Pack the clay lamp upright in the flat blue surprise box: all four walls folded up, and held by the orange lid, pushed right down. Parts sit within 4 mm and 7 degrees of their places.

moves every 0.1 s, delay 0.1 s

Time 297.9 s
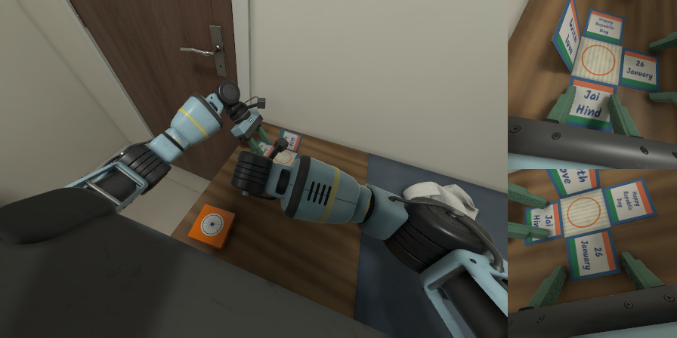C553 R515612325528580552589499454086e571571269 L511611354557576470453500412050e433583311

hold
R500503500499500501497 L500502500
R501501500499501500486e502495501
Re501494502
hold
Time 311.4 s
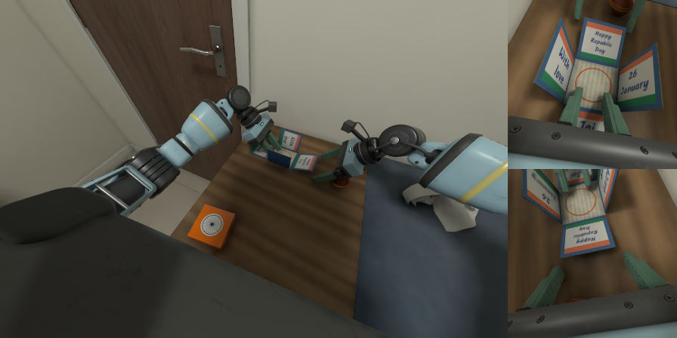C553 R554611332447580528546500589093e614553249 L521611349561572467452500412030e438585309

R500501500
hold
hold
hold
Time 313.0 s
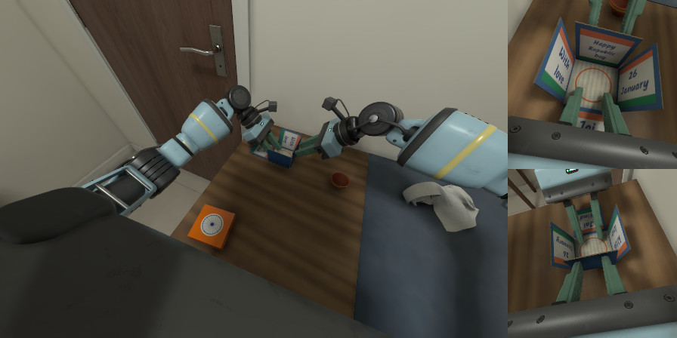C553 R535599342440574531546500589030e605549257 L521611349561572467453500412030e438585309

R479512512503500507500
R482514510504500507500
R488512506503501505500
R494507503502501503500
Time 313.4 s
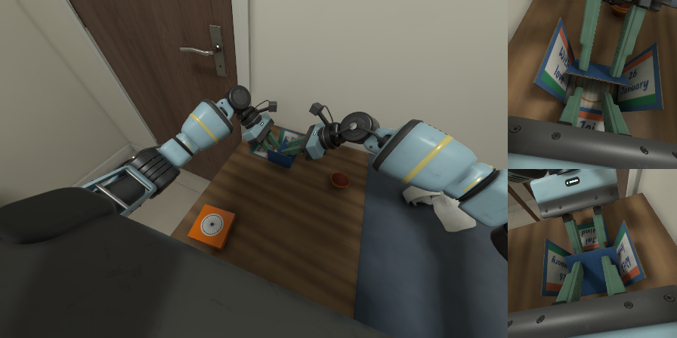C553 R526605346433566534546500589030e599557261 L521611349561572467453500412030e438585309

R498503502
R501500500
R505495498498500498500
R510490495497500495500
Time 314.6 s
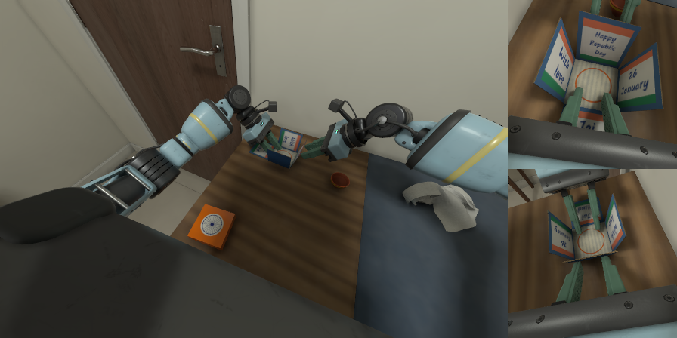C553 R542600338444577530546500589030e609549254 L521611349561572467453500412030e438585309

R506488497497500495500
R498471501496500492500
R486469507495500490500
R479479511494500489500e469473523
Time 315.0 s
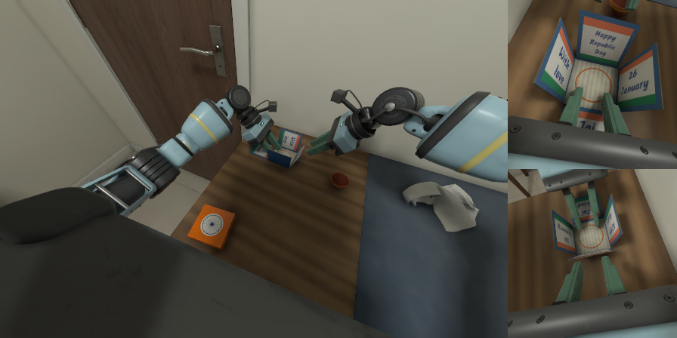C553 R543593338451583526546500589030e608543256 L521611349561572467453500412030e438585309

R477501512494500490500e464485525
R479520511495500491500e465499522
R484533508e476511514
R490535506501500500500
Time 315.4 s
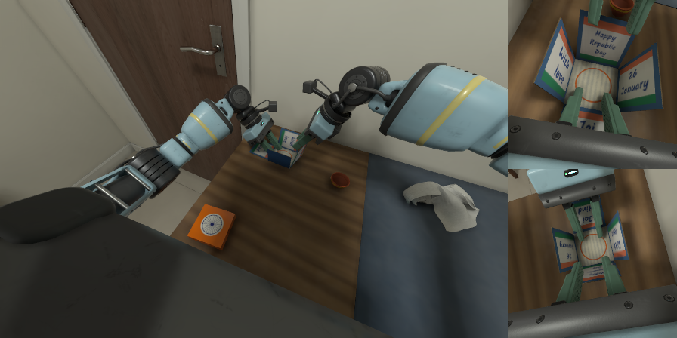C553 R533595343463591519546500589030e594536266 L521611348561572467453500412030e438585309

R495533504503500505500
R497528502505500509500
R499521501505500509500
R500514501504500508500
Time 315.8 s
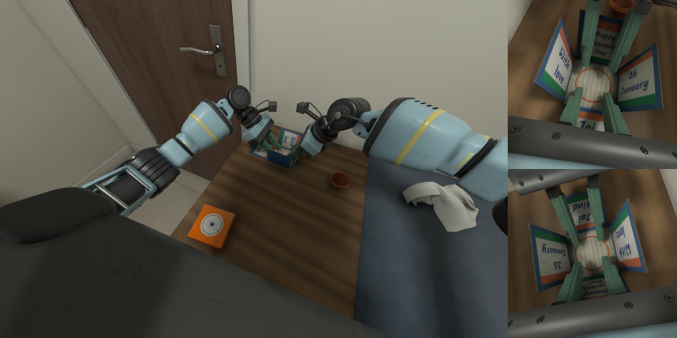C553 R531609344455586523546500589030e592546266 L521611349561572467453500412030e438585309

R499508501503500506500
R500506500502500503500
R500503500
hold
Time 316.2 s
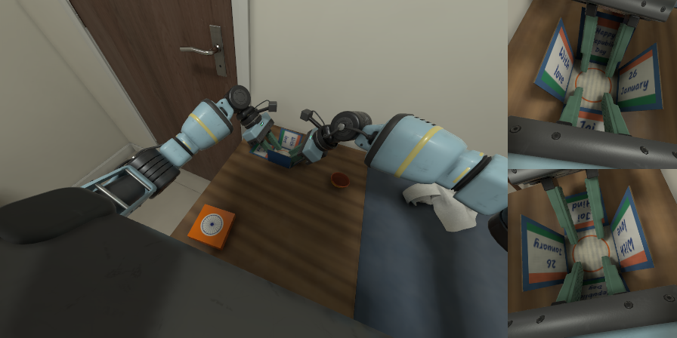C553 R531612344449582526546500589030e595552264 L521611349561572467453500412030e438585309

hold
L495497503501500502500
L489492506501500503524
L483488509502500503500
L478488511502500504540
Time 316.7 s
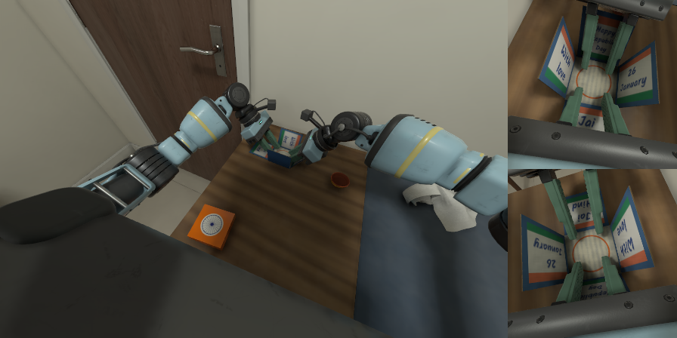C553 R531612344449582527546500589030e595552264 L519609350559574468453500412030e437584310

L475492514502500504540
L476498514502500504536
L481507511502500504500
L487511507502500503500
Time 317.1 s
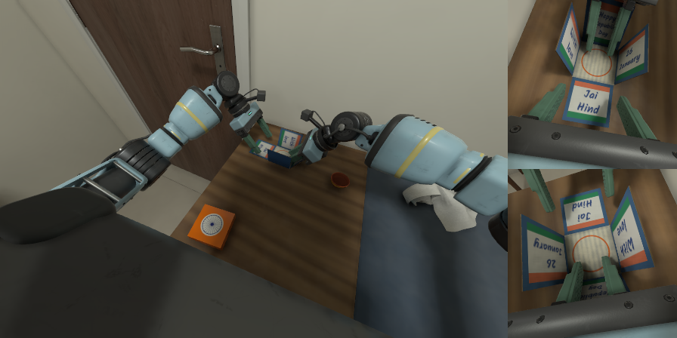C553 R531612344449582527546500589030e595552264 L509606355555578471453500412087e432580312

L493512504501500502500
L497511502501500502500
L500510501
L500507500
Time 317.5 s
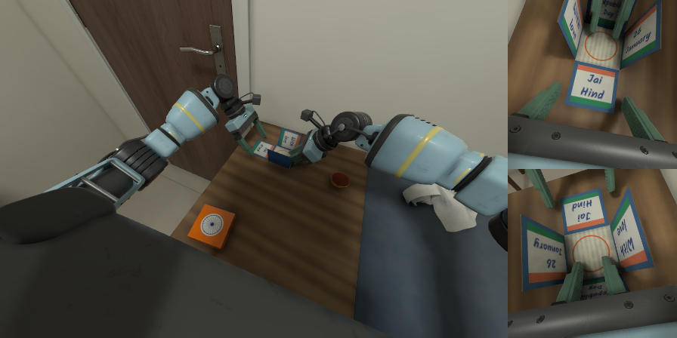C553 R531612344449582527546500589030e595552264 L505611357552581472453500412094e431580312

L500505500
hold
hold
L500503500500500500489
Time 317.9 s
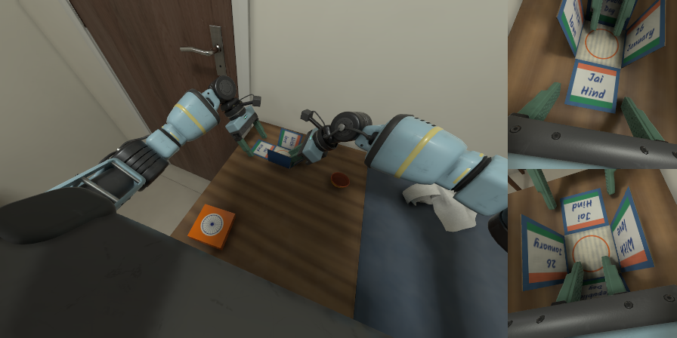C553 R531612344449582527546500589030e595552264 L505612358552581472453500412094e432580312

L500501500500500500479
hold
hold
hold
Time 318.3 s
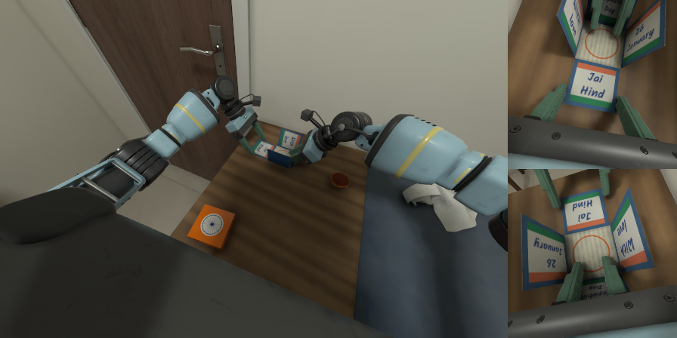C553 R531612344449582527546500589030e595552264 L505612357552581472453499412077e432580312

L500500500501500500494
L501497499501500502500
L501494499502500504500
L502490499504500506500
L503487499505501508500
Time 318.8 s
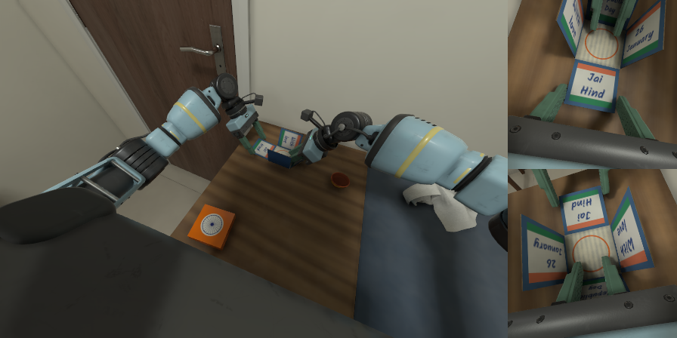C553 R531612344449582526546500589030e595552264 L505610357548584474453499412076e432580312

L505485498506501510500e505486507
L507487497506500511500
R500503500 L509487496506500511500
L510488495506500511500
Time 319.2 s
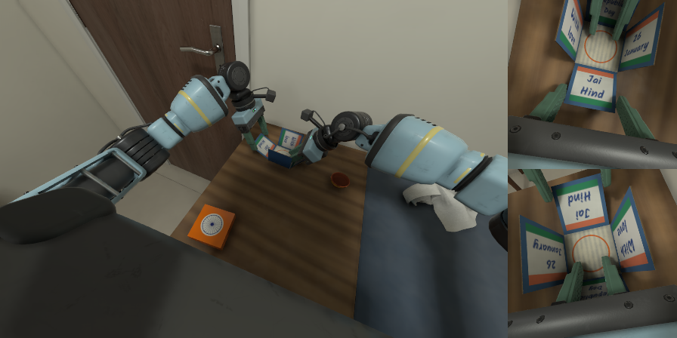C553 R531612344449582527546500589030e596552264 L507604356533593482453500412077e434574315

L510489495506500511500
L509492495505500510500
L507495497
L503498498501501501513
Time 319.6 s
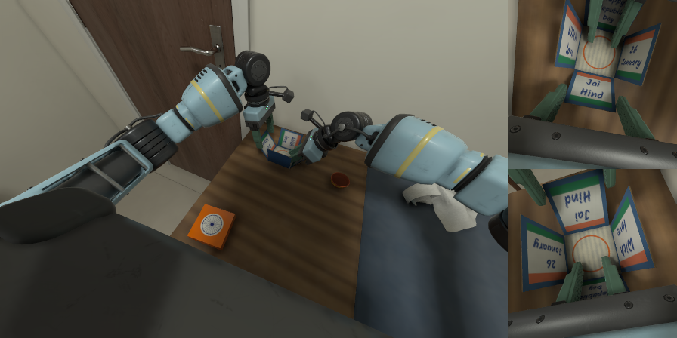C553 R531612344449582527546500589030e595552264 L511600354518598490453500412077e440569317

hold
L501500500
hold
L498501502499500499500
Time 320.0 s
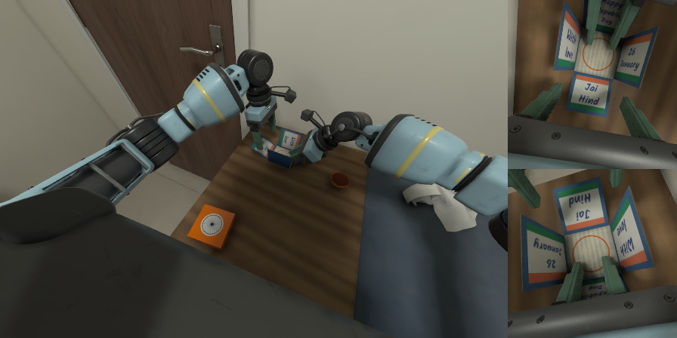C553 R531612344449582527546500589030e595552264 L511599354518598490452500412090e441569317

L488507507496500493500
L477513512493500487500
L473520514491500484503
L477524513491500483500
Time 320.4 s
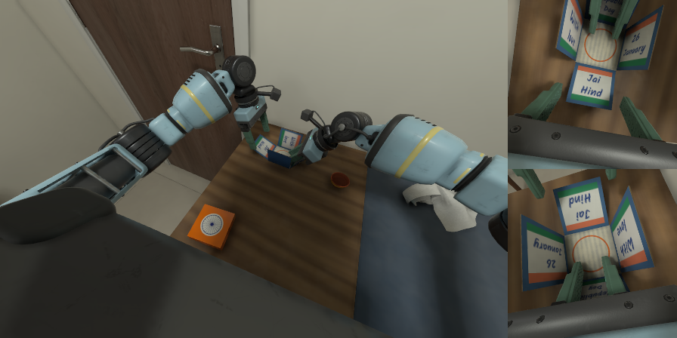C553 R531612344449582527546500589030e596552264 L503605358534592481452500412092e433574315

L485520509491500484500
L491513505492500485500
L496506503496499491500
L499502501499499497500
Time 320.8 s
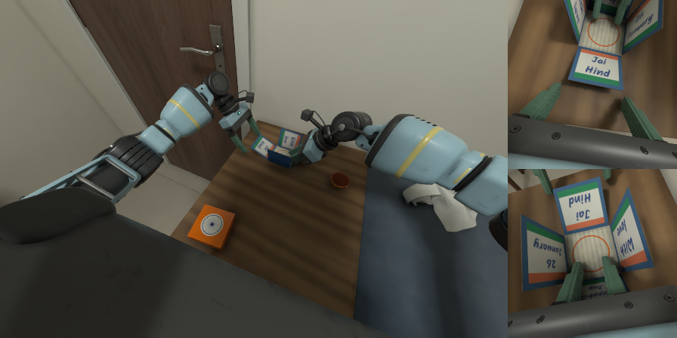C553 R531612344449582527546500589030e595552264 L499611361551581472453500412093e429578313

hold
L500500500500500500465
hold
hold
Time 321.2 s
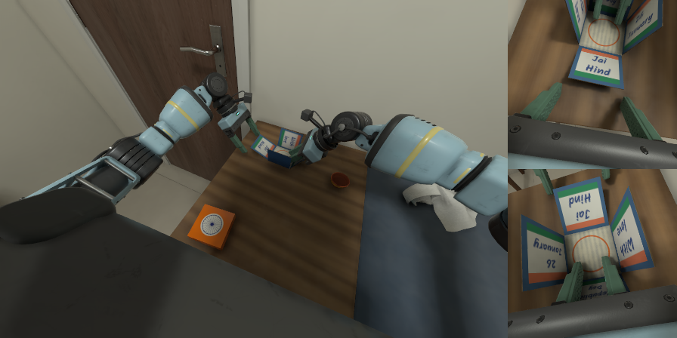C553 R531612344449582527546500589030e595552264 L499611361553580472453500412083e428579312

hold
hold
hold
L501499500499500500486
L507496497498500497500
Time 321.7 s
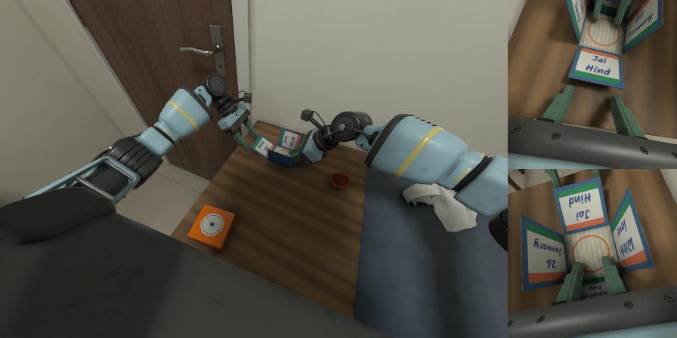C553 R531612344449582527546500589030e595552264 L499611361553580472453500412058e428579312

L513491494497500495479
L515484492498500496500
L517478491
L521478489e506494504
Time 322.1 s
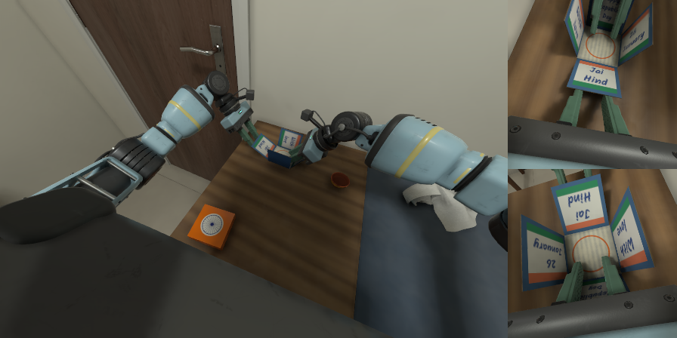C553 R531612344449582527546500589030e595552264 L503607358557577470453500412030e430579312

L524483487
L525490487499500499500
L525496487498500496500
L526503487497500494500
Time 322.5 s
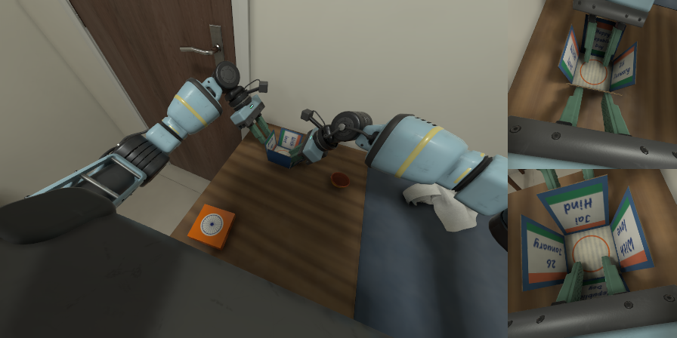C553 R531612344449582527546500589030e595552264 L513599353557576469453500412030e434578313

L525509487496500493500
L522513488496500493500
L517514491496500493500
L511512494497500495500
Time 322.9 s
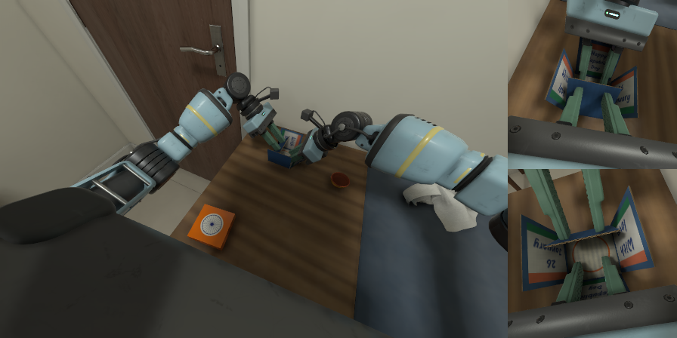C553 R531612344449582527546500589030e595552264 L524602347564569466453500412030e439583310

L507507497
L503503499500500499500
L500500501
L495495503501500502500
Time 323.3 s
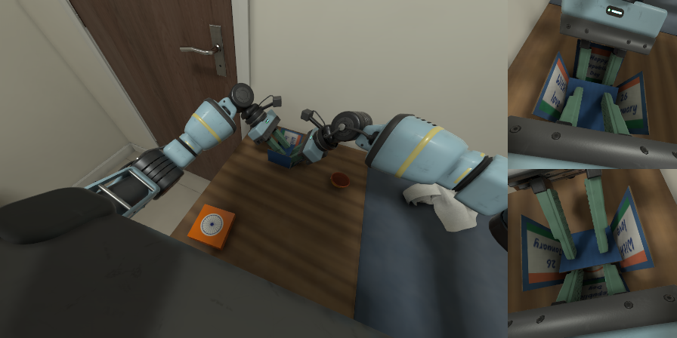C553 R531612344449582527546500589030e595552264 L527605345567564464453500412030e440586309

L490490506502500505500
L484487509503500506500
L480487511504500507500
L476490512504500507500
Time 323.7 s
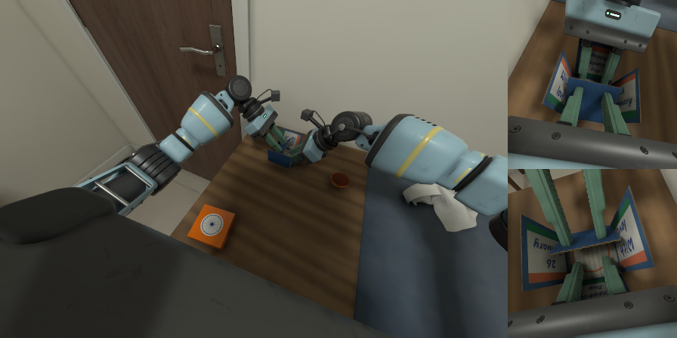C553 R531612344449582527546500589030e595552264 L523601348564569466453500412030e438582311

L476495512503500506500
L479500512502500504500
R501501499 L483503510501501503500
R504494498 L485505508501500502500
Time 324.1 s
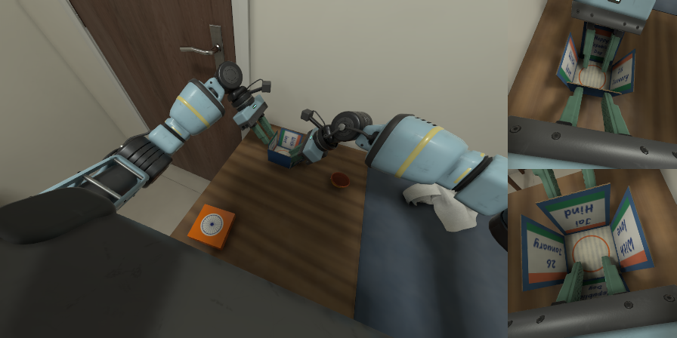C553 R531612344449582527546500589030e596552264 L513599353557576469453500412030e434578313

R508485496499500498500 L487505507501500501513
R511473494498501497500 L489504506498500495500
R512465494498500496500 L490501505495500490540
R512460494498500496500 L491500505493500487540
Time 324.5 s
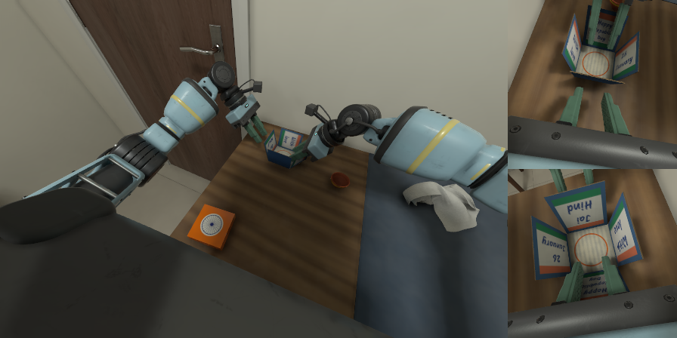C553 R534605342451583526546500589030e598547262 L507600356558575469453500412030e431578313

R512461493497501496500 L492499505493500487540
R516478488498508497500e515477488 L495500502496500492540
R520498482499515499514e524483480 L499501500499500498540
R523507479499518500500e526488477 L501500500500500500540
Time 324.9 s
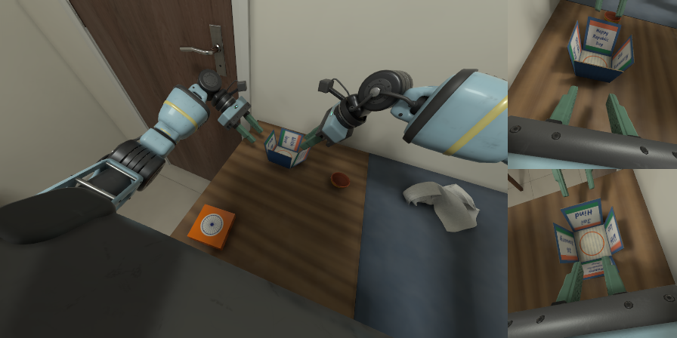C553 R540591339457587526551500586030e603536259 L504600358570561463453500412052e430581311

R523507478499518500530e524490477 L501500500500500500540
R523507479499518499500 L500500500500500500529
R523506479499518499519
R523507478499518500500
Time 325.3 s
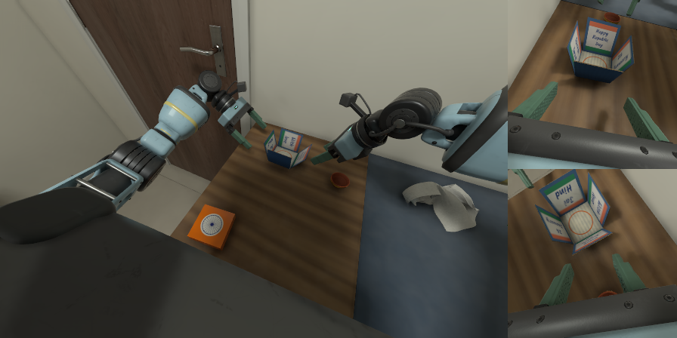C553 R550594329466587535573500569061e614532249 L504601358570561463453500412109e430581311

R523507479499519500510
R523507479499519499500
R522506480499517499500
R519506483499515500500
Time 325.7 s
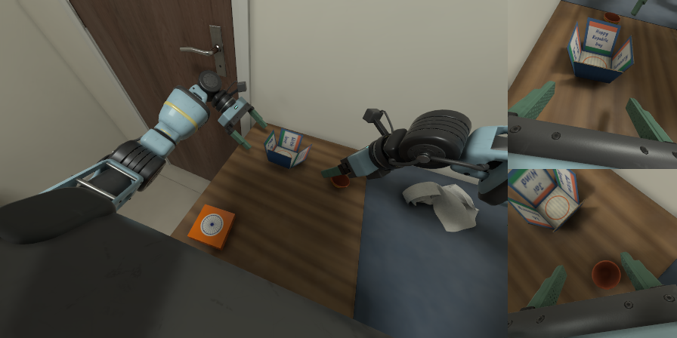C553 R560597320478588543589500546085e621529240 L504601358570561463453500412110e430581311

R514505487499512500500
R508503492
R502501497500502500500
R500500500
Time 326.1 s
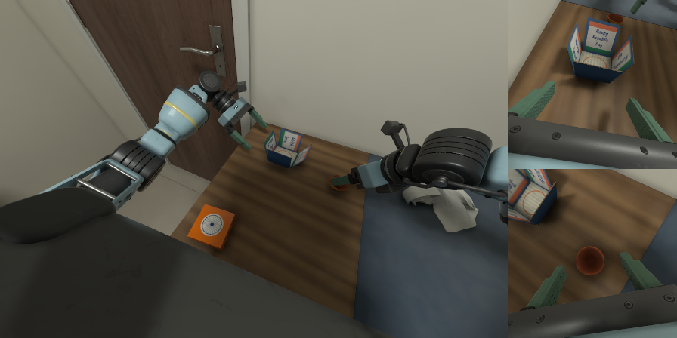C553 R566599314486588545595500530085e624530235 L504601358570561463453500412110e430581311

hold
R499500499500498500500
R495500490500494500500e502496495
R491501481500489500500
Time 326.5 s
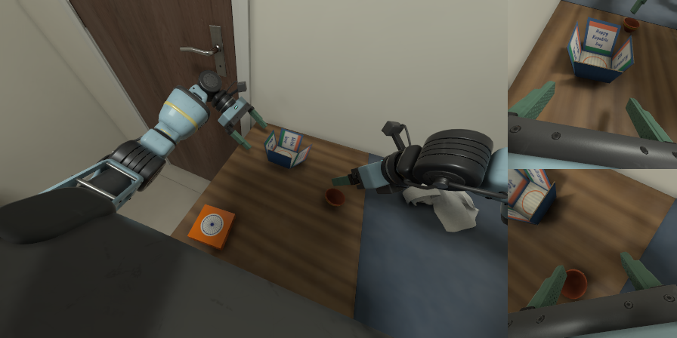C553 R566598313485588545595500532085e625529234 L504601358570561463453500412110e430581311

R490500478500487500500
R491501479500488500500
R491501482500489500500
R493501485499491500500
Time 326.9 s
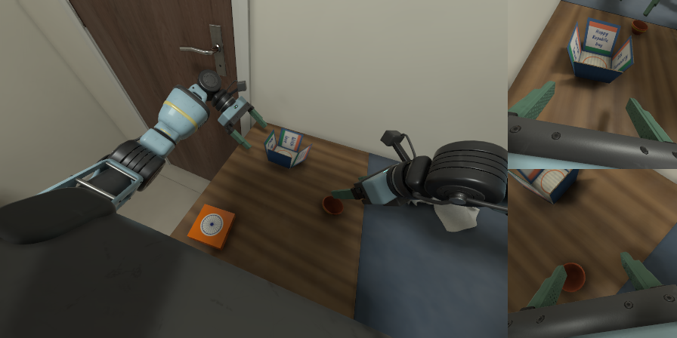C553 R562598305478588542589500546085e627529230 L504600358570561463453500412110e430580311

R496501492
R499500498500499500500
R500500500
hold
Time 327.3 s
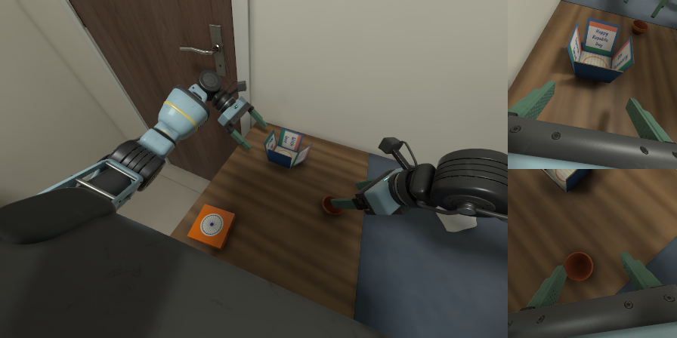C553 R560598301475588540585500553085e628529228 L504600358570561463453500412110e430580311

R500500499
R496500492
R491500484e501498497
R490500483e501497497
R493500487
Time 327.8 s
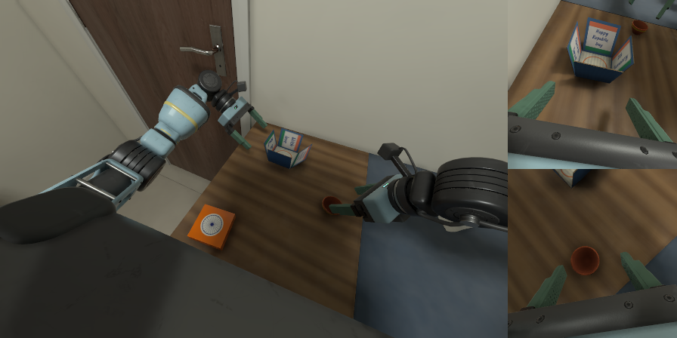C553 R558599296475588540585500553085e628530227 L504601358570561463453500412110e430581311

R496501492
hold
hold
hold
R497509504500500500492
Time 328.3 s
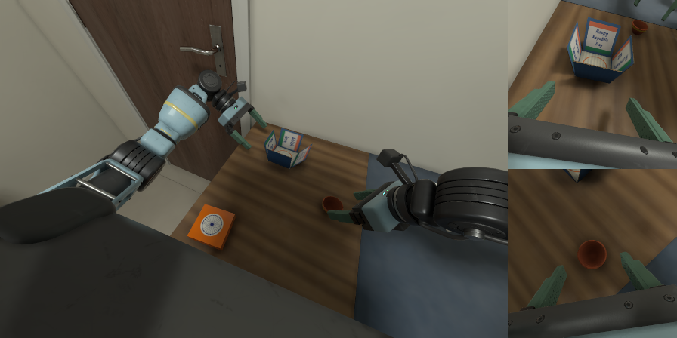C553 R556599293475588540585500553085e629529226 L504600358570561463453500412110e430581311

R495517508
R494519509
R495516508
R496514506
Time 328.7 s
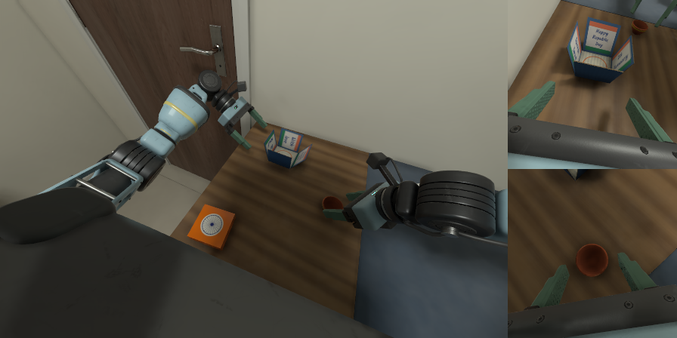C553 R554604296475588540585500553077e627532230 L504601358570561463453500412110e430581311

R497511505
R498507503e496501506
R499504502
hold
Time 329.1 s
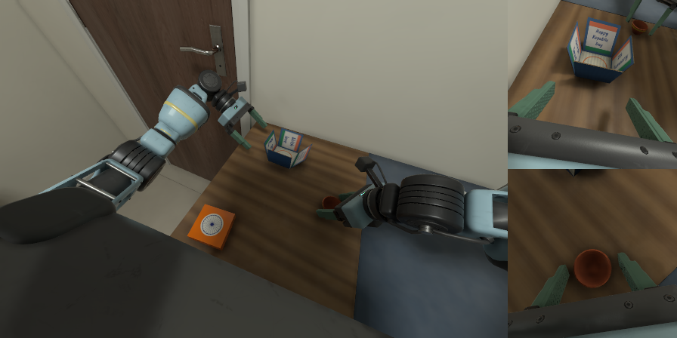C553 R553610298475588540585500553077e625535234 L504601358570561463453500412110e430581311

hold
R500500500500500500473
hold
hold
